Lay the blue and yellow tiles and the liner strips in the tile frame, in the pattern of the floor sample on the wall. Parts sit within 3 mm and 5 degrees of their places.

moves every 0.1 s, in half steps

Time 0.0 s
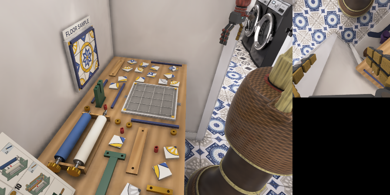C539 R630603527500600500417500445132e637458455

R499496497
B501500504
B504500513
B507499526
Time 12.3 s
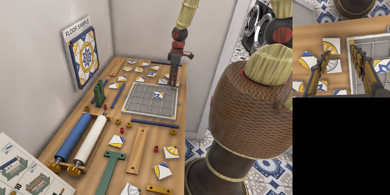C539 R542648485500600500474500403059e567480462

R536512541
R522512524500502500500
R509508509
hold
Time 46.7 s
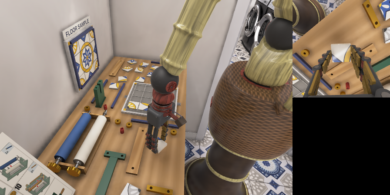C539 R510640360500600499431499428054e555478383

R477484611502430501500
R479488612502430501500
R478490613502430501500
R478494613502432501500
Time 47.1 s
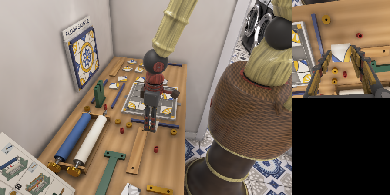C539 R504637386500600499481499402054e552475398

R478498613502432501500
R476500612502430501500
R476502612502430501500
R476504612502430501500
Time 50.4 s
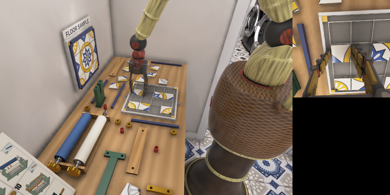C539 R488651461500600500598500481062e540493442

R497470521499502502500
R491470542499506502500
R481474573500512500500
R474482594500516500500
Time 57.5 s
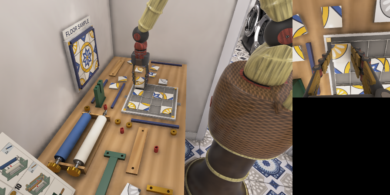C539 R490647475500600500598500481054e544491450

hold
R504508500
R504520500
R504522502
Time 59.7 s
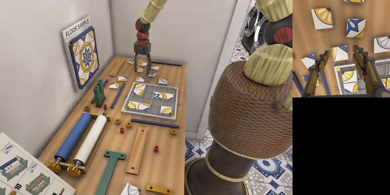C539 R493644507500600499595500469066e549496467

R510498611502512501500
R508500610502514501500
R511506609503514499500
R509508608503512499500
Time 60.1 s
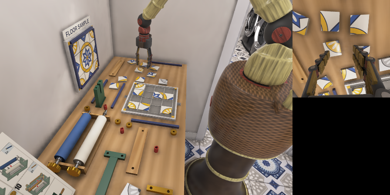C539 R495645528500600499592500461066e552504479

R509512599502510501500
R507514585502510501500
R506516558502508501500
R504516530
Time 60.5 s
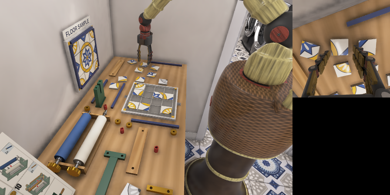C539 R496649550500600499589499454066e553515489

R502508510
hold
R502496496
hold
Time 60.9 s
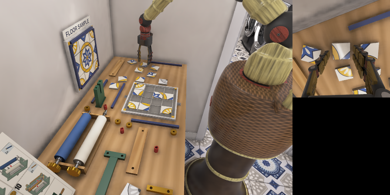C539 R496650551500600500589500454066e553516490

hold
hold
R500496496
hold
R500496496
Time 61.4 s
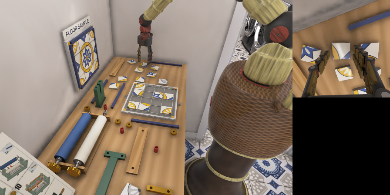C539 R496650551500600500589500454066e553516489

hold
hold
R501504498
R501514498
R504518497
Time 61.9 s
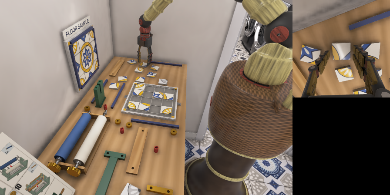C539 R496652551500600500589500454066e553518490

R501512498
R501502498
R502498496
R502496496500500500479
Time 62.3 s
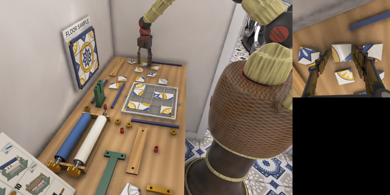C539 R496654551500600500589500454066e552519490

hold
Re493506506
hold
hold
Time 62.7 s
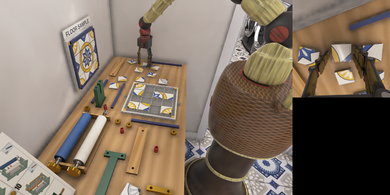C539 R496654551500600500589500454066e552519490

hold
hold
hold
hold
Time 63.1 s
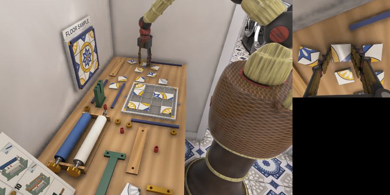C539 R496654551500600500589500454055e552519490

hold
hold
hold
R502494496
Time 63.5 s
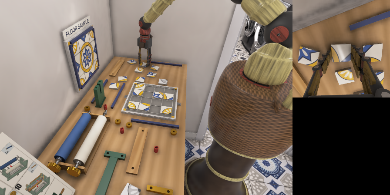C539 R496654551500600500589500454054e552519490

R504486497
R503474495502502501500
R504466478502508501500
R507466452500514500500
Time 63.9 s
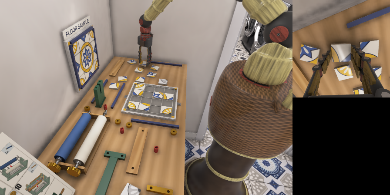C539 R496651550499600500587501452054e553515489

R510468423498520499500
R513472402499526497500
R514478390501532498500
R514482385500534500500
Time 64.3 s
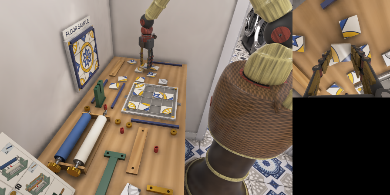C539 R499645528500600501575501434054e553502479

R514484385498532499500
R516486386498532499500
R515488388498534499500
R514490385498534499500
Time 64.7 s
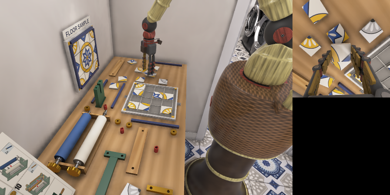C539 R502644504500600501557501418054e553491467

R514488385498532499500
R514490385498532499500
R514492385498532499500
R514494385497534501500
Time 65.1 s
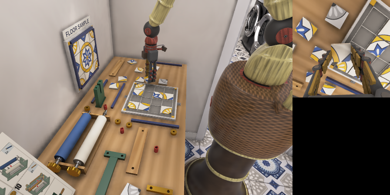C539 R504642480500600501535501407054e552484454

R516496386497534501500
R515496388498532499500
R515496388498532499500
R512498389500534500500
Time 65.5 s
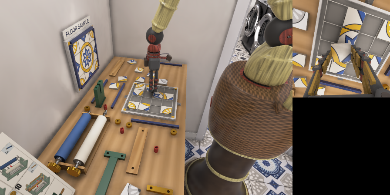C539 R507642456500600501512501401054e552480441

R515502388497534501500
R514504390497532501500
R514508399497530501500
R513510411498526499500
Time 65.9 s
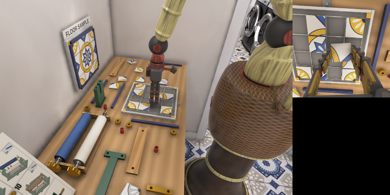C539 R510644436500600501491501400054e551479427

R509514438498518499500
R503514464497512501500
R502508486
hold
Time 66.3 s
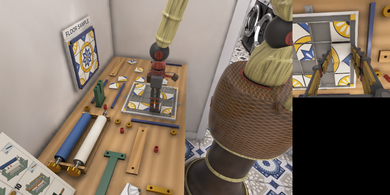C539 R511647426500600500481500402054e549480422

hold
hold
R502498501
hold
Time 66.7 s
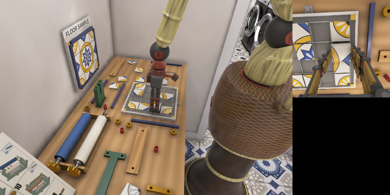C539 R511647426500600500481500402054e549480422

R503498504
R502498505
hold
hold
hold
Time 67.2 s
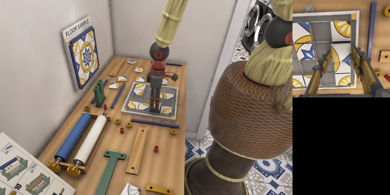C539 R511647427500600500481500402054e549481422

R505508498
R505520498
R505522498
R503514499500500500510
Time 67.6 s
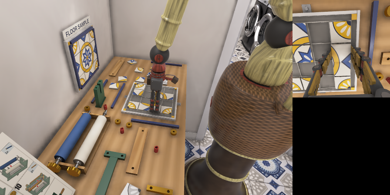C539 R511650426500600500481500402054e547483422

R502504501500500500508
hold
hold
R502498501
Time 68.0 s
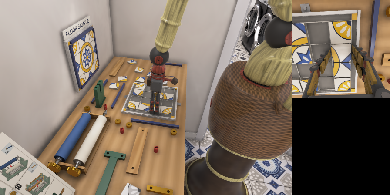C539 R511652426500600500481500402065e546484422

hold
hold
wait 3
R504494502
hold
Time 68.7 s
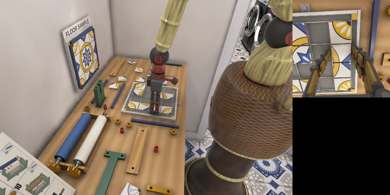C539 R511652426500600500481500402062e546484422

hold
hold
R502488501
R502480496
R501470478500492500500
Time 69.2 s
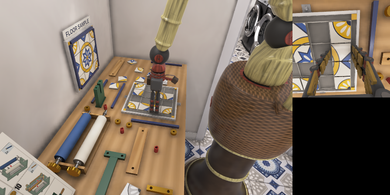C539 R511650426500600500481500402062e547483422

R503468455500482500500
R498470424501470503500
R496474401499462502500
R497480388500456500500
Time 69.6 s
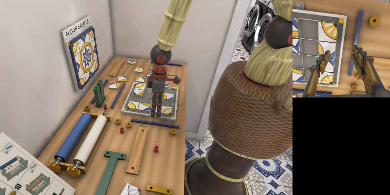C539 R510644411499600500501500400062e550478411

R496482386499454502500
R496486386497454501500
R496488386497454501500
R497490384497454501500
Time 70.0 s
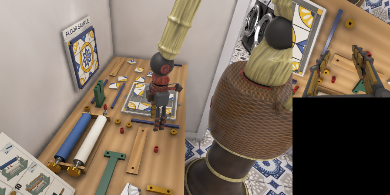C539 R509642387498600501534501406062e553477396

R495492383497454501500
R495494383497454501500
R495496383496454500500
R495498383496454500500
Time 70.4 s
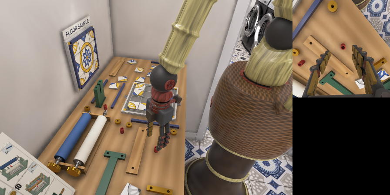C539 R508641361498600500563501422062e555479382

R495500383496454500500
R495502383497452501500
R495504383496452503500
R494508385495454502500
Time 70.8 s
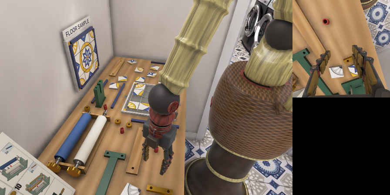C539 R507642336498600498585501448062e556484369

R495514387496456500500
R495520396496458500500
R495526412496464500500
R498528444497476501500
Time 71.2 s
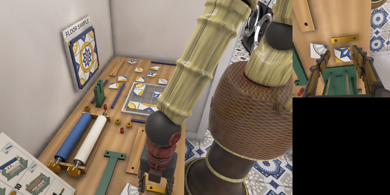C539 R505646314499600496597500476062e555493357

R500524471497488501500
R502512492
R503502499
hold
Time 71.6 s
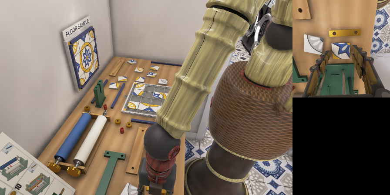C539 R505650310499600495598500481062e554496355

hold
R500508500
R500516500
R501518503
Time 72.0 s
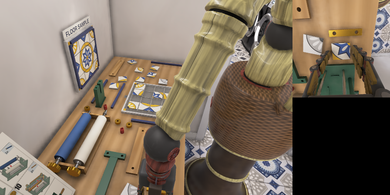C539 R505652310499600495598500481062e553498354

R503514504500500500483
hold
hold
hold
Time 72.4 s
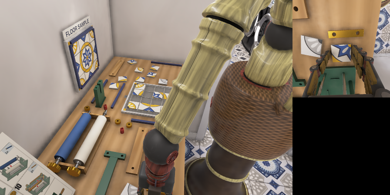C539 R505655310499600495598500481062e553500354

hold
hold
hold
hold
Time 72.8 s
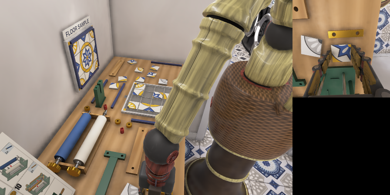C539 R505654310499600495598500481055e553500354

R502496501
R502486501
R502472501
R502450501
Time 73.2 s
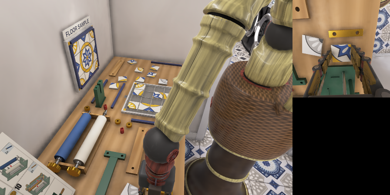C539 R505652310499600495598500481054e553498354

R503438512500504500500
R503440550500516500500
R503456594500528500500
R501472620500536500500
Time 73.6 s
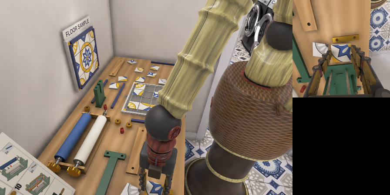C539 R505642320498600494596500470054e556488362

R500480628501538498500
R501486626503538499500
R501490626503538499500
R501492626502540501500
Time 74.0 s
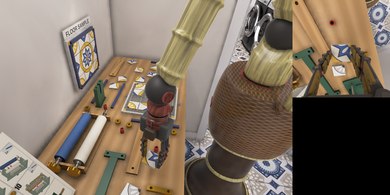C539 R504639343497600495586500448054e555481377

R503494627502540501500
R503496627503538499500
R500496628503538499500
R500498628503540499500
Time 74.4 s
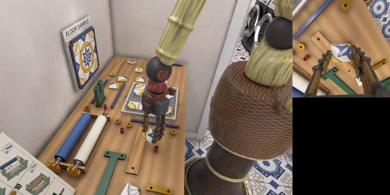C539 R504638370496600496568499426054e554477391

R502500629502540501500
R500500628502540501500
R502502629502540501500
R500502628503538499500
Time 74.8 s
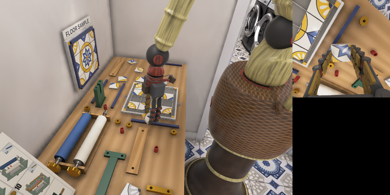C539 R504639400495600497540499408054e553476407

R500504628503538499500
R498506627503540499500
R498508627504540502500
R500510628504538502500
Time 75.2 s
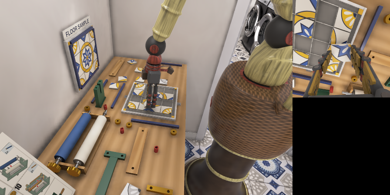C539 R503641427495600498513499401054e552477422

R501512626502538501500
R501514617503536499500
R498516603503532499500
R499520572503522499500
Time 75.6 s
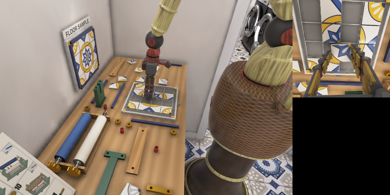C539 R503644451495600500487499401054e551481437

R499518544502512501500
R502510519502506501500
hold
hold
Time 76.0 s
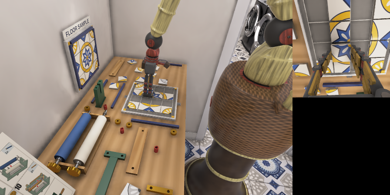C539 R503647457495600501481500402054e550484440

hold
hold
hold
hold
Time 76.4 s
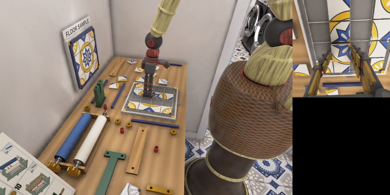C539 R503647457495600501481500402054e550484440

R500498500
hold
R502496501
hold
hold
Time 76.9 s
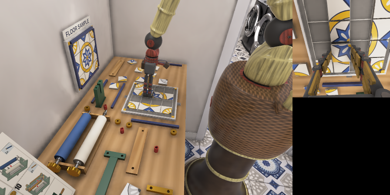C539 R502647457495600501481500402054e550484440

R505508503
R505518503
R505520503
R502514501500500500510
